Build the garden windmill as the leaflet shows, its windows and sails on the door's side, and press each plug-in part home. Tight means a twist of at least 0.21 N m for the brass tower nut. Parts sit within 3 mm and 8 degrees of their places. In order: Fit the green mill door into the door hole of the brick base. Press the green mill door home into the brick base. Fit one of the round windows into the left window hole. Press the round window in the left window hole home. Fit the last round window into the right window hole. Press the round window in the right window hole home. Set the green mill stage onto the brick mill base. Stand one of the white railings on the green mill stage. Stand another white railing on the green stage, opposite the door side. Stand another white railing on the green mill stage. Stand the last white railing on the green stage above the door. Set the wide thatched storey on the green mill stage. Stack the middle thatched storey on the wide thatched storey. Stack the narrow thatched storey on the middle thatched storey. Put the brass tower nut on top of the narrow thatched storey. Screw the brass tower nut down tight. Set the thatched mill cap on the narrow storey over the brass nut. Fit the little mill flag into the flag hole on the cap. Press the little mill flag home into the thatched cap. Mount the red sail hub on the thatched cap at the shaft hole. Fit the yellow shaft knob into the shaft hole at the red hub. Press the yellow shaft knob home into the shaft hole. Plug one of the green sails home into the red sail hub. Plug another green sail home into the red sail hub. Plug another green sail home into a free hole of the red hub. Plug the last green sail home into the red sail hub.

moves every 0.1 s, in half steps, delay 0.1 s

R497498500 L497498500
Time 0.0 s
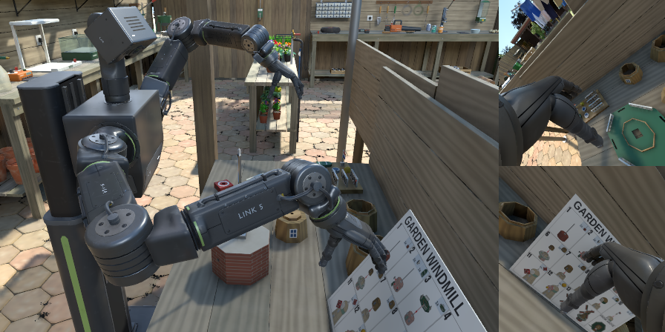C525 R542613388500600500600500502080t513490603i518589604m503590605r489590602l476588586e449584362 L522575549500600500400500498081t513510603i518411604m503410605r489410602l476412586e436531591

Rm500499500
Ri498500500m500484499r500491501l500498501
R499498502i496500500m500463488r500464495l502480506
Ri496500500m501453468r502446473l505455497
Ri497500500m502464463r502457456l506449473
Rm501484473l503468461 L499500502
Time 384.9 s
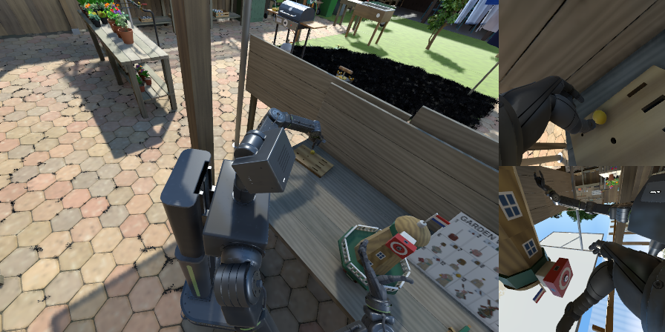C547 R622649304556432547437502578080t513469589i518610590m503611591r490611588l474606569e544700243 L630714499500600500427500432024t513486605i513435605m506463562r492466556l482467550e544646460

L498550496
L498546498
L496540498
L498528498
hold
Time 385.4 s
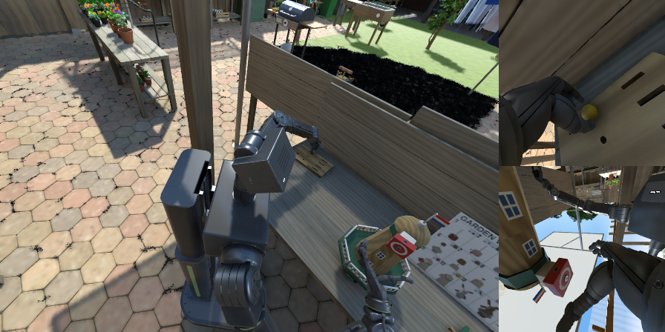C547 R622649304556432547437502578080t513469589i518610590m503611591r490611588l474606569e544700243 L630724499500600500428500431024t513486605i513435605m506463562r492466556l482467550e548648458

hold
hold
hold
hold
hold
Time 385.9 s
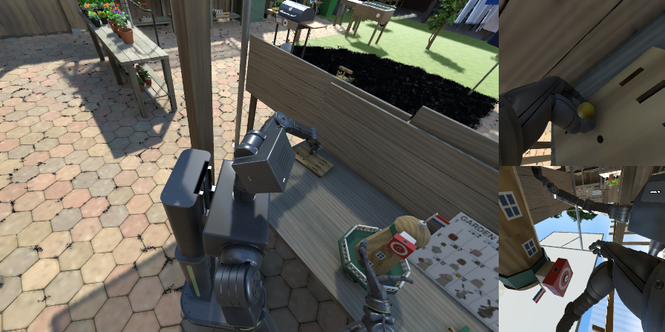C547 R622649304556432547437502578080t513469589i518610590m503611591r490611588l474606569e544700243 L630726499500600500428500431024t513486605i513435605m506463562r492466556l482467550e549649458

hold
hold
hold
hold
Lt500497500i500502500
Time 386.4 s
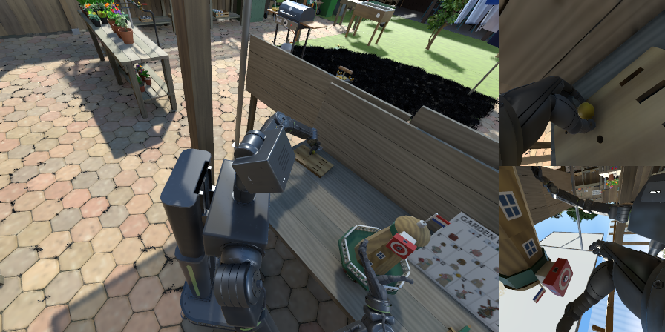C547 R622649304556432547437502578080t513469589i518610590m503611591r490611588l474606569e544700243 L630726499500600500428500431024t513486605i513435605m506463562r492466556l482467550e549649458

Lt500491500i500508500
Lt500496500i500505500
Lt501493499i501506499r500500499l500500499
Lt501493498i501507498m500501498r499500498l500500498
Lm500500497
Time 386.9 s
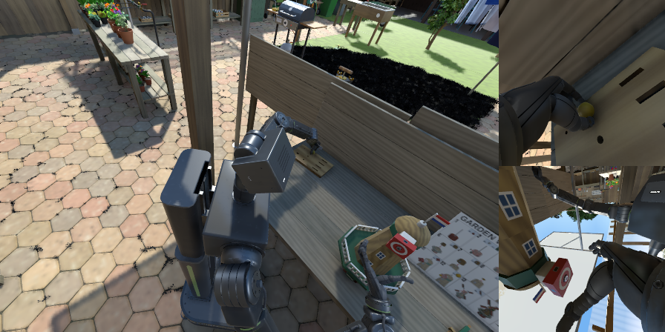C547 R622649304556432547437502578080t513469589i518610590m503611591r490611588l474606569e544700243 L630726499500600500428500431016t513480604i513440605m506463562r492466555l482467550e549649458

Lt500493499i500507499r500500498l500500498
Lt500492499i501508499m500500497r500500498l500500498
Lt500491498i501509498r500500498
Lt501488497i502511497m500500497r500500498l500500498
Lt501487497i502513497r500500498
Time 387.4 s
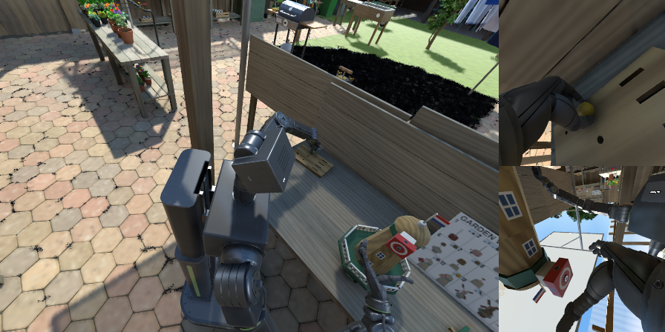C547 R622649304556432547437502578080t513469589i518610590m503611591r490611588l474606569e544700243 L630726499500600500428500431013t513478604i513442605m506463558r492466552l482467547e549649458

Lt501486496i502514496m500500497r500500498l501499498
hold
Lt501485496m500500498r500499498l500499498
hold
hold
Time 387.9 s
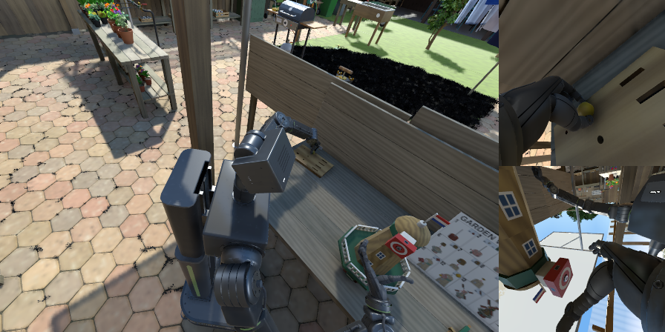C547 R622649304556432547437502578080t513469589i518610590m503611591r490611588l474606569e544700243 L630726499500600500428500431012t513478604i514443605m506463554r492466549l482466544e549649458

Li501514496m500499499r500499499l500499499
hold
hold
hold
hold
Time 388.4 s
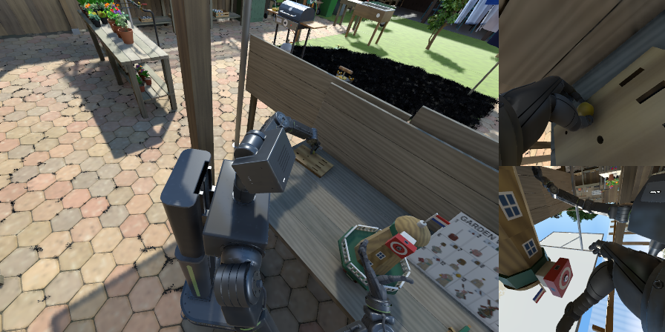C547 R622649304556432547437502578080t513469589i518610590m503611591r490611588l474606569e544700243 L630726499500600500428500431013t513478604i513443605m506462553r492465548l482465543e549649458

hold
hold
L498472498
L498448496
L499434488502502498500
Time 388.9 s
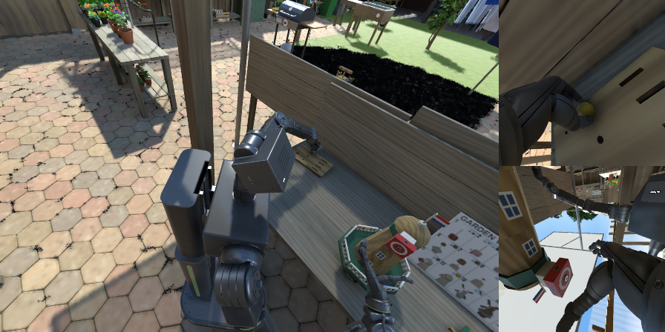C547 R622649304556432547437502578080t513469589i518610590m503611591r490611588l474606569e544700243 L630725499500600500428500431013t513478604i513443605m506462553r492465548l482465543e549648458

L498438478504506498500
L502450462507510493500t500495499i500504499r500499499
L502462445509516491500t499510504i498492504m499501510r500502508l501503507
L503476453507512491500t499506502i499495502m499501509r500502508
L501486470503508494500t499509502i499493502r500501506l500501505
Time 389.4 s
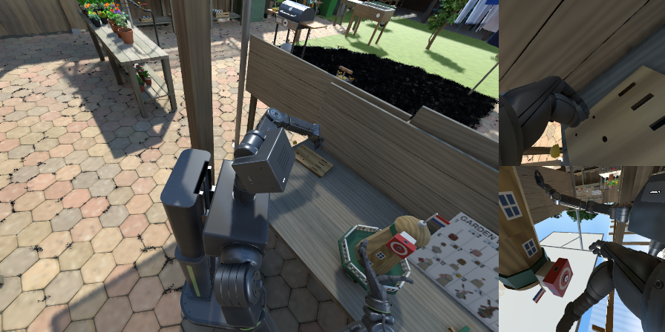C547 R622649304556432547437502578080t513469589i518610590m503611591r490611588l474606569e544700243 L630714494503600503424505435000t513466602i514454603m506463555r492465549l482466544e541646461

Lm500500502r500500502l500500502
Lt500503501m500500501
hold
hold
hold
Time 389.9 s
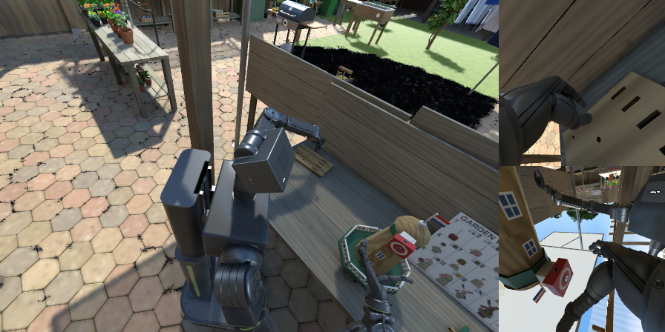C547 R622649304556432547437502578080t513469589i518610590m503611591r490611588l474606569e544700243 L631712490506600505422508438007t512475604i513447605m505463562r492466555l482467550e539646462

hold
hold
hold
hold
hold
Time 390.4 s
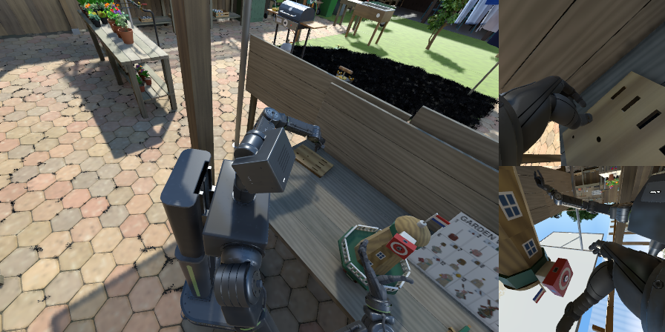C547 R622649304556432547437502578080t513469589i518610590m503611591r490611588l474606569e544700243 L631712490506600505422508438007t512475604i513447605m505463562r492466555l482467550e539646462

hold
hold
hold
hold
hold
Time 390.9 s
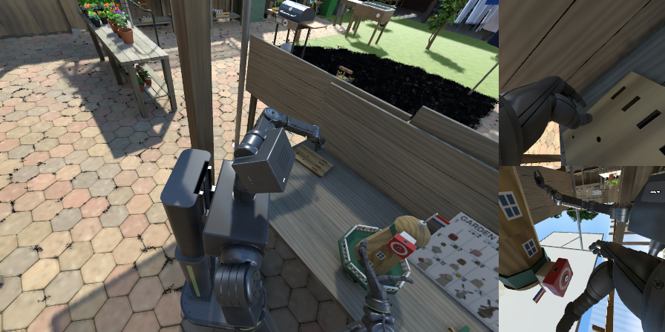C547 R622649304556432547437502578080t513469589i518610590m503611591r490611588l474606569e544700243 L631712490506600505422508438007t512475604i513447605m505463562r492466555l482467550e539646462

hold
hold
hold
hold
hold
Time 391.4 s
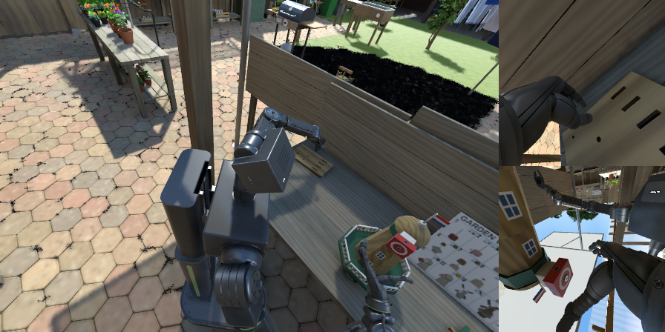C547 R622649304556432547437502578080t513469589i518610590m503611591r490611588l474606569e544700243 L631712490506600505422508438007t512475604i513447605m505463562r492466555l482467550e539646462

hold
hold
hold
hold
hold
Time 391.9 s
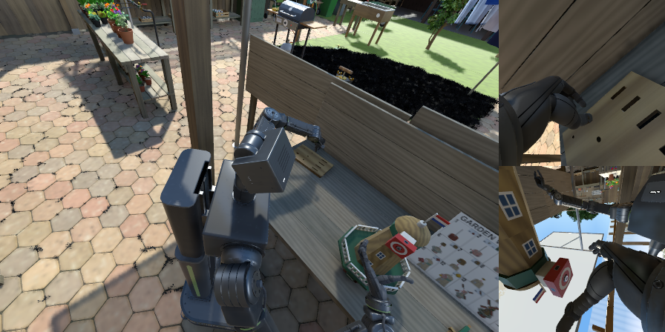C547 R622649304556432547437502578080t513469589i518610590m503611591r490611588l474606569e544700243 L631712490506600505422508438007t512475604i513447605m505463562r492466555l482467550e539646462

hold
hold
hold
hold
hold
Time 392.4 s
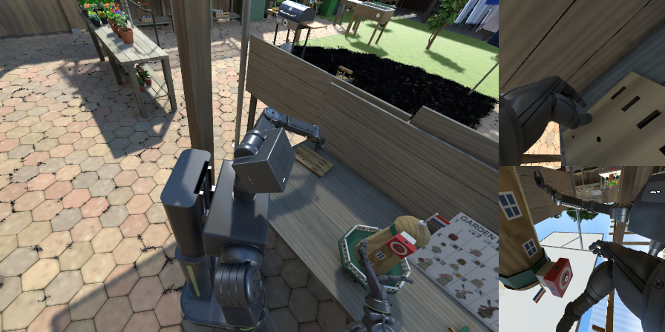C547 R622649304556432547437502578080t513469589i518610590m503611591r490611588l474606569e544700243 L631712490506600505422508438007t512475604i513447605m505463562r492466555l482467550e539646462

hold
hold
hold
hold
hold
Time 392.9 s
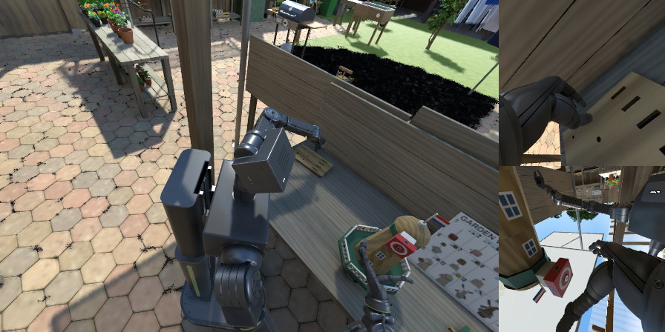C547 R622649304556432547437502578080t513469589i518610590m503611591r490611588l474606569e544700243 L631712490506600505422508438007t512475604i513447605m505463562r492466555l482467550e539646462

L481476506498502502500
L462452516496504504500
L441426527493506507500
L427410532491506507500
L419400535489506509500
